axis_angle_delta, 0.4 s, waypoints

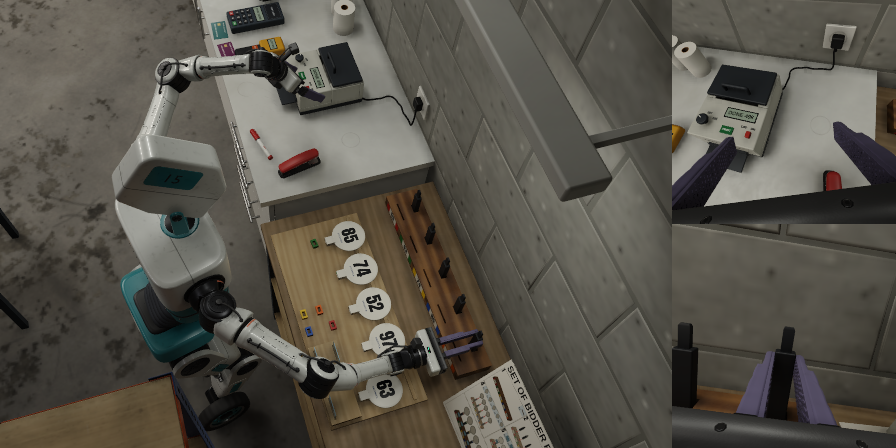R 681 -597 121, 97 -24 0, -24 -97 0, 25. L 618 292 361, 61 9 -79, 14 -99 0, 128. Base. Camera -86 -936 2058, 27 39 -88, 86 -51 4

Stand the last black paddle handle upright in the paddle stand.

right position: 0.0 0.0 -1.4; rotation: 0.92 -0.02 -0.40 0.1; gripper: 4.2
left position: 0.0 0.0 0.0
base: 0.0 0.0 0.0
